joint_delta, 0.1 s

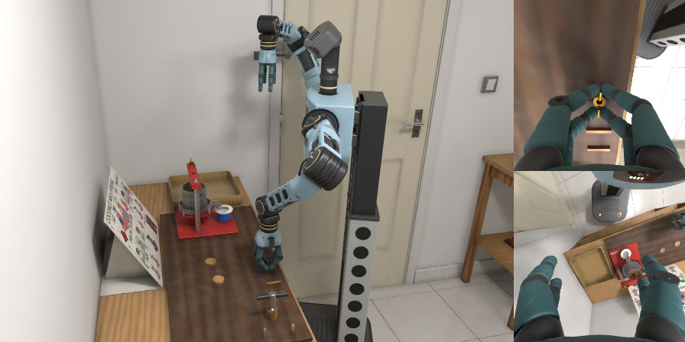R joints 152 43 -99 113 -35 104 163, 281 -130 526, 0 0 -100, 0 100 0, 112, tips 19 -66 131, 19 66 131, -19 66 131, -19 -66 131. L joints 56 98 -109 135 -130 52 -109, 218 351 39, 0 0 -100, -94 -35 0, 0, tips 19 9 130, 19 -6 131, -19 -9 131, -19 6 131. Torso joints 775. Base. Camera 87 1698 967, 11 -91 -40, -99 -13 1

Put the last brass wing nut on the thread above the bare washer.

L539514555546573577563500t500493497i500512494m500511495r500488494
